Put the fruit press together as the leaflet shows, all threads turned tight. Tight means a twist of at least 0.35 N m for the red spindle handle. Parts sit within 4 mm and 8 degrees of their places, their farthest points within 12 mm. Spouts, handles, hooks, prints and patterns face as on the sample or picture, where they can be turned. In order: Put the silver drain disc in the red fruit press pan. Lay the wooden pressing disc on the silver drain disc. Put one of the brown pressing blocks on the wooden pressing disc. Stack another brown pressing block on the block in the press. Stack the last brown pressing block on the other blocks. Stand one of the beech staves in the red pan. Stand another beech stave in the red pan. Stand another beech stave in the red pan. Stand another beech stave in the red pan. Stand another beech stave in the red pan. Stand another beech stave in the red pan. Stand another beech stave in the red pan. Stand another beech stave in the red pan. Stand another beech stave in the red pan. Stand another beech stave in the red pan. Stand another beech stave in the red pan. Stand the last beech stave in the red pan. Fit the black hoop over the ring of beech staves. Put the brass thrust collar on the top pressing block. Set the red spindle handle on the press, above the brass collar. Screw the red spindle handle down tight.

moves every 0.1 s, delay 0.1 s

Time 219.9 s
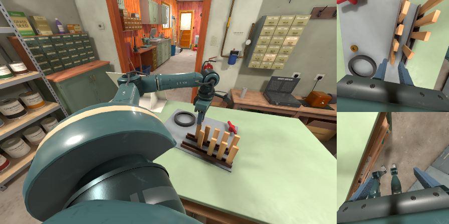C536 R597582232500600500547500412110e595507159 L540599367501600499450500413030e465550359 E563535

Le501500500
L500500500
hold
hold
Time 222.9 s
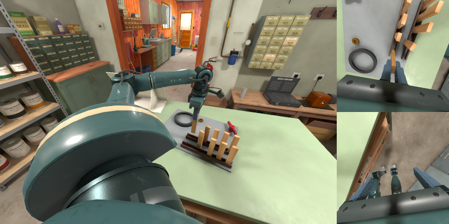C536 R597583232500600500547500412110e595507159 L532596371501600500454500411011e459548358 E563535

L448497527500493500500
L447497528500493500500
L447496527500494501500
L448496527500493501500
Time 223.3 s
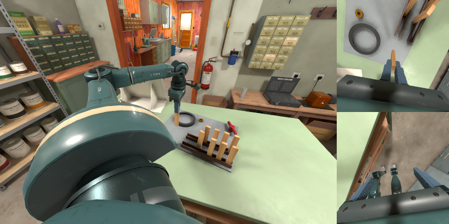C536 R597583232500600500547500412110e596507159 L509594383501600500464500407011e442543351 E563535

L447497527500493500500
L447497527500493500500
L447497527500493501500e484494487
L447497527501494501500e487499490
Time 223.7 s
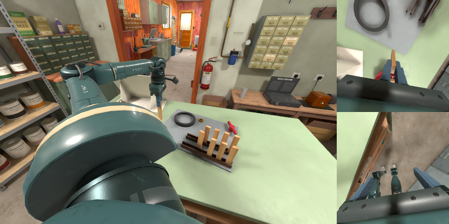C536 R597583232500600500547500412110e596507159 L485592395501600500474500403011e431537344 E563535

L448496527501494500500e491499493
L448496527500493500500
L447497527500493501500
L448497527501493501500
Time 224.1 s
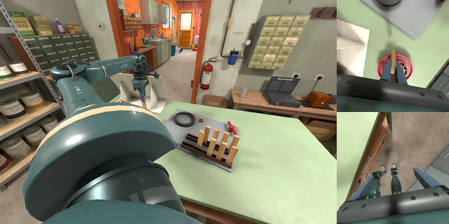C536 R597583232500600500547500412110e596507159 L461591408501600500484500401011e427537340 E563535

L450499523501494500500
L455502516500496500500
L465506508500497501500
L475510501
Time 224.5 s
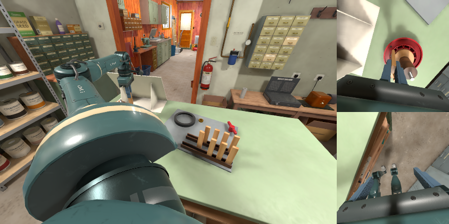C536 R597583232500600500547500412110e596507159 L440591416501600500492500400011e428537341 E563535

L484509499
L493505499
L498503499
hold
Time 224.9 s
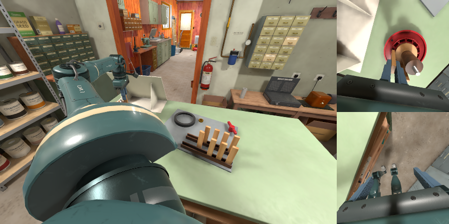C536 R597583232500600500547500412110e596507159 L434595416500600501493501400011e428537341 E563535

hold
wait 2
L501502501
L501504501
L501507500
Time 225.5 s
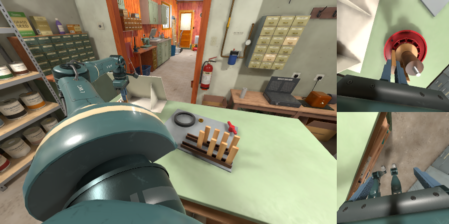C536 R597583232500600500547500412110e596507159 L434595416500600501493501400011e428537341 E563535

L501509500
L501509500
L500510500
L500510500
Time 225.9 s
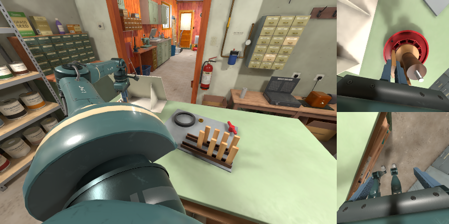C536 R597583232500600500547500412110e596507159 L434599416500600501493501400011e428537341 E563535

L500509500
L500507500
L500505500
hold
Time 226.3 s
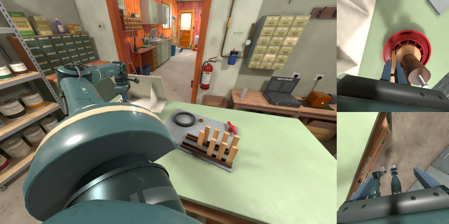C536 R597583232500600500547500412110e596507159 L434603416500600501493501400011e428538341 E563535

hold
hold
L499500500500500500511
hold
L500500500
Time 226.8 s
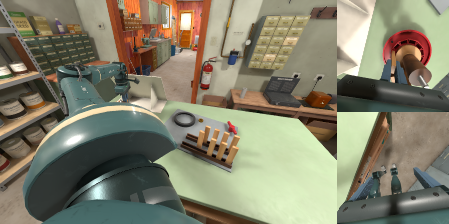C536 R597583232500600500547500412110e596507159 L434603416500600501493501400015e428538341 E563535

hold
hold
hold
L500495500e498504498
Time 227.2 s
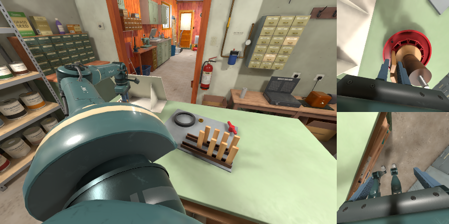C536 R597583232500600500547500412110e596507159 L434603416500600501493501400022e428538341 E563535

L501489499e497500496
L506483496500501500500e495497494
L515480491500503500500e493494493
L530485483500505500500e490493490
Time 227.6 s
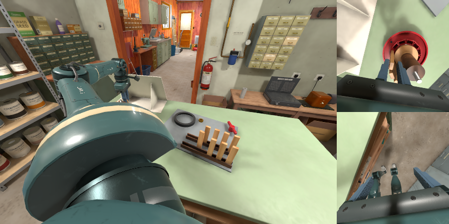C536 R597583232500600500547500412110e596507159 L436597415500600501492501400022e427538340 E563535

L542493475500508500508e489494489
L551498471500509499500e491495490
L554500469499510499500e496496495
L555501468499510500500
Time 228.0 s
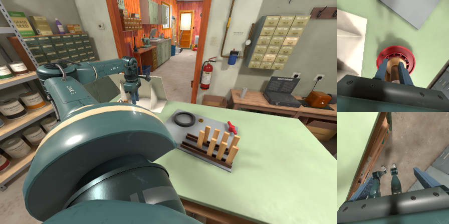C536 R597583232500600500547500412110e596507159 L456594404501600501480501402030e423535336 E563535

L556502467499510500500
L556502467500510499500e507505508
L556502467500510499500e511508512
L555501468499510500500e516508516
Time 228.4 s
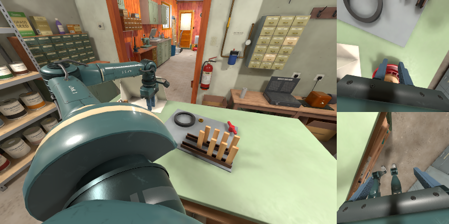C536 R597583232500600500547500412110e595507159 L480595389501600501465501406030e424535337 E563535

L556501468499510500500
L555501468499510499500
L554501468499510499500
L554501468500510500500
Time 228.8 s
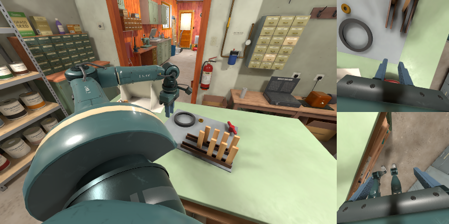C536 R597583232500600500547500412110e596507159 L505595374501600500450500413030e433539345 E563535

L554501468500510500500
L555501468500510500500
L552502470500509500500
L541505475499507499500
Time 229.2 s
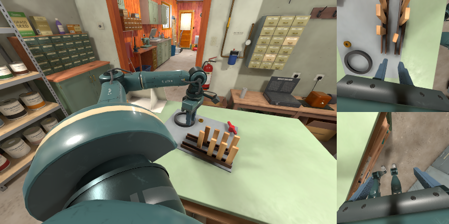C536 R597583232500600500547500412110e596507159 L529596360500600500438500422030e451546355 E563535

L529508483500506499500
L515509491
L505508497
hold
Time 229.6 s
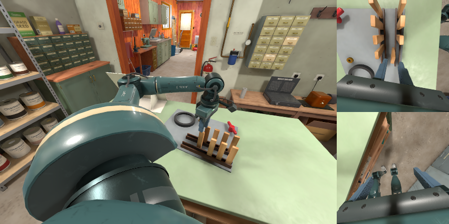C536 R597583232500600500547500412110e595507159 L540599354501600500433500426030e464551359 E563535

hold
L500500500
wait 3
L500503500500500500489
L500506500500499500500
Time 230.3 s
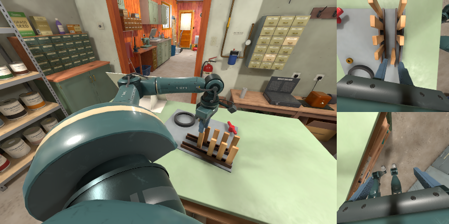C536 R597583232500600500547500412110e596507159 L540600354501600500433501426030e464551358 E563535

L500510500
L500514500500498500500
L500516500
L500516499
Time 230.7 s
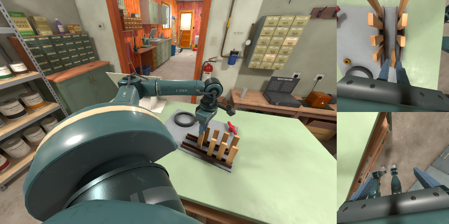C536 R597583232500600500547500412110e596507159 L540604354501600500434500425019e464552358 E563535

L500512500
L500508500
hold
L500501500
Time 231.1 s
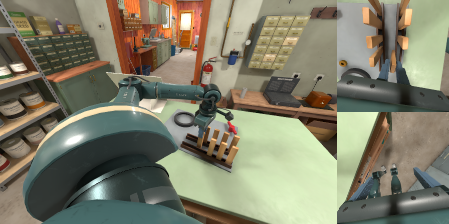C536 R597583232500600500547500412110e596507159 L540610353501600500434500425019e464553358 E563535

L500500500500500500481
hold
hold
hold
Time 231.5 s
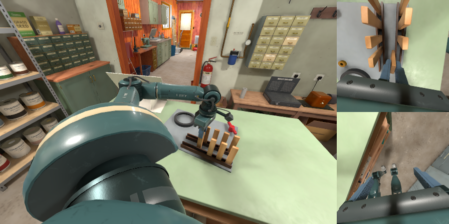C536 R597583232500600500547500412110e596507159 L540610353501600500434500425011e464553358 E563535

hold
hold
L500494500
L500487500
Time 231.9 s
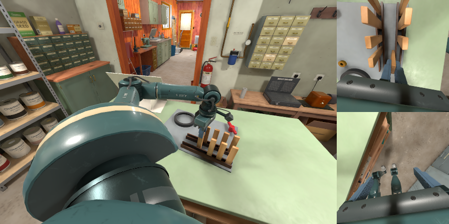C536 R597583232500600500547500412110e596507159 L540610353501600500434500425011e464553358 E563535

L499478501
L495471504
L484473510500499500500
L471481517
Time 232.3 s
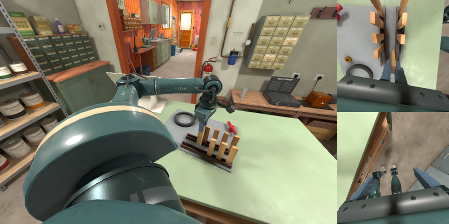C536 R597583232500600500547500412110e595507159 L538599355501600500434501425011e463551358 E563535

L458489525499498500500
L449494531
L447496533500498500500
L446496533501498501500e460485479
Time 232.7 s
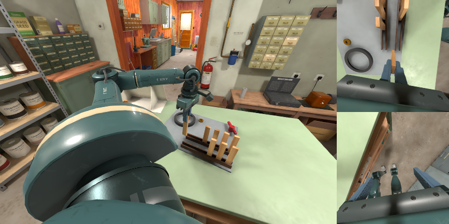C536 R597583232500600500547500412110e596507159 L519595367502600499436500423011e447544353 E563535

L446496533501498501500e465489478
L446496533500498500500e471490479
L446497533500498500500e475492480
L446497533500498500500
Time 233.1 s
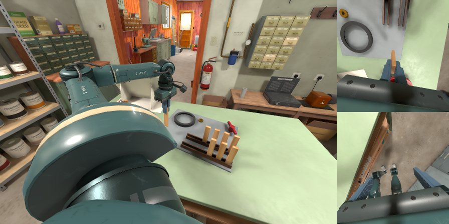C536 R597583232500600500547500412110e596507159 L494593381501600500439501421011e431538343 E563535

L446496532500498501500
L446496532501498501500
L446496533501498500500
L446497533500498500500
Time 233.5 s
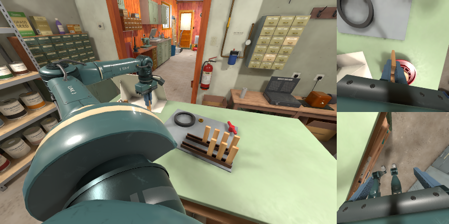C536 R597583232500600500547500412110e596507159 L470591396501600500442501419011e424535337 E563535

L448499531500498501500e502503503
L452501529
L462506524501499501500
L473510517
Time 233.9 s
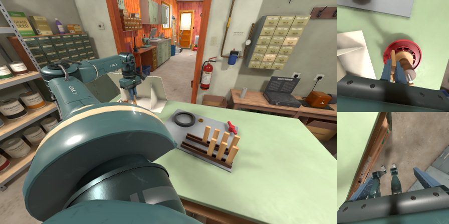C536 R597583232500600500547500412110e596507159 L448591409501600500444501417011e424536337 E563535

L484509510
L493507505
hold
hold
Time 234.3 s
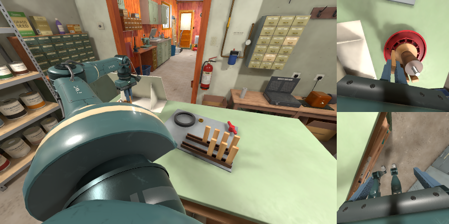C536 R597583232500600500547500412110e596507159 L441595413500600501444501417011e426536339 E563535

L500500500
hold
hold
hold
L501502500
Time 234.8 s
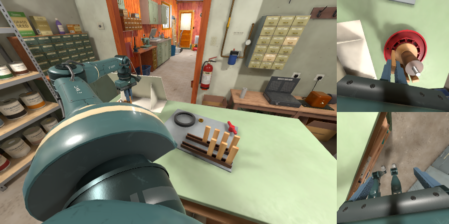C536 R597583232500600500547500412110e596507159 L441595413500600501444501417011e426537339 E563535

L501504499
L501506499
L501508499
L501510500
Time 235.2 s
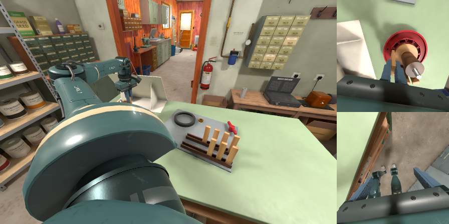C536 R597583232500600500547500412110e596507159 L441597413500600501444501417011e426537339 E563535

L500510500
L500509500
L500509500
L500507500
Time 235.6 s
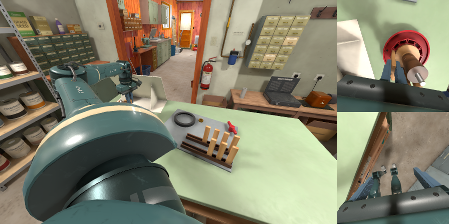C536 R597583232500600500547500412110e596507159 L442601413500600501444501417011e426537339 E563535

L500505500
hold
hold
hold
L500500500500500500511
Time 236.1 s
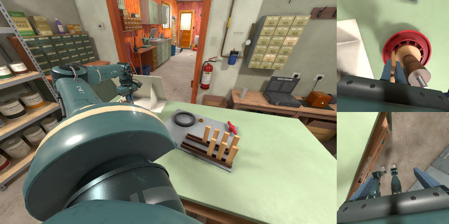C536 R597583232500600500547500412110e596507159 L442603413500600501444501417011e426537340 E563535

hold
hold
hold
hold
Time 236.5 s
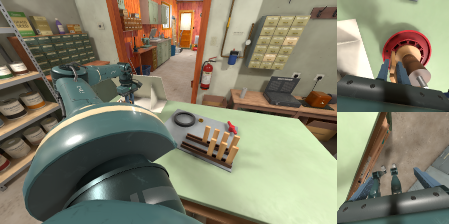C536 R597583232500600500547500412110e596507159 L442603413500600501444501417022e426537340 E563535

hold
L500499500
L500495500
L500489500
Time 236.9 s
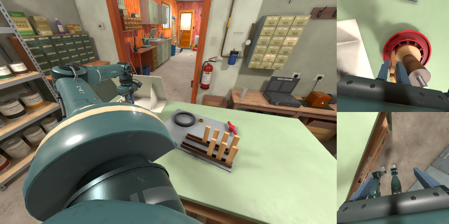C536 R597583232500600500547500412110e596507159 L442603413500600501444501417022e426537340 E563535

L506483497
L515481493e496498496
L529486486e495501496
L542492480500499500500e496499496
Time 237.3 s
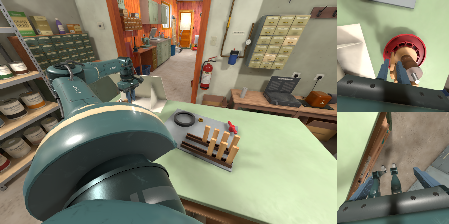C536 R597583232500600500547500412110e596507159 L446596411500600501444501417022e425536339 E563535

L551497476
L555500474499498499508
L557502474
L556502474500499500500
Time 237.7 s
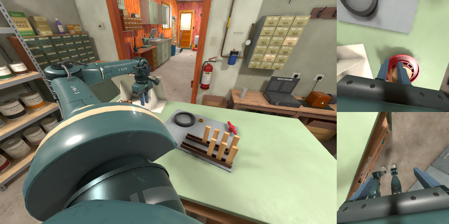C536 R597583232500600500547500412110e596507159 L469594400501600501446501416028e425536338 E563535

L556501473500499500500
L556500473
L557501473499498499500
L556501474
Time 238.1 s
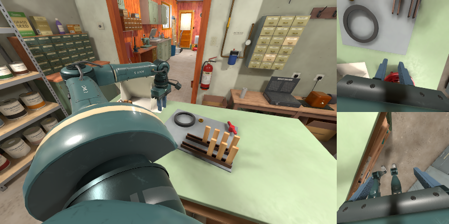C536 R597583232500600500547500412110e596507160 L495595388501600501447501415030e431538344 E563535

L556501474500499500500
L556501474500499500500
L556501473
L555501474500498500500
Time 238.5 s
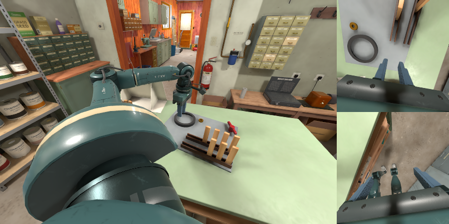C536 R597583232500600500547500412110e596507159 L520595376501600500449500414030e445544353 E563535

L555501474e548514514
L552502475500499499500e548508510
L541505480500499499500
L528509486
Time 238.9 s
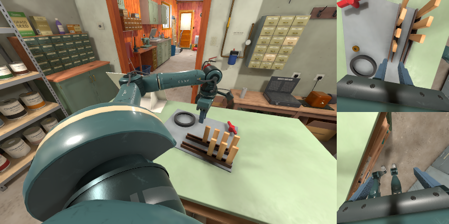C536 R597583232500600500547500412110e595507159 L543596365501600500451500413030e466550359 E563535

L515509493
L505508498
hold
hold
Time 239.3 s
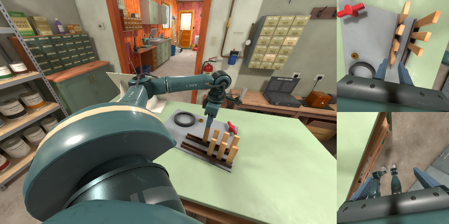C536 R597583232500600500547500412110e596507159 L549600362501600499451500413030e474552359 E563535

L500500500
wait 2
L500502500500500500489
L500505500
L499510500
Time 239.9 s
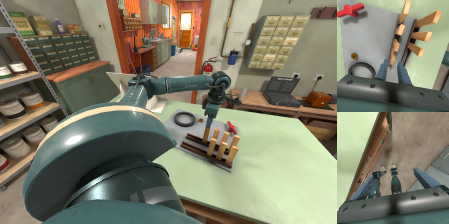C536 R597583232500600500547500412110e596507159 L549600362501600499451500413021e473552359 E563535

L499514500
L500517500
L500516500
L500512500
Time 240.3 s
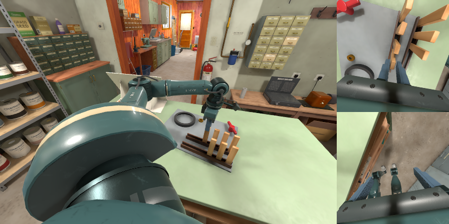C536 R597583232500600500547500412110e596507159 L549607362501600499451500413019e473554359 E563535

L500508500
L500504500
L500501500
hold
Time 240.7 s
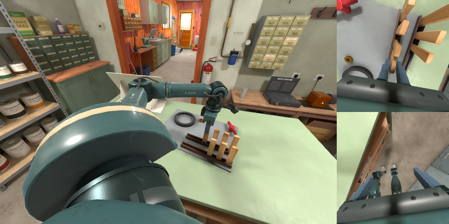C536 R597583232500600500547500412110e596507159 L549610362501600499451500413019e473555359 E563535

L500500500500500500481
hold
L500500500
hold
hold
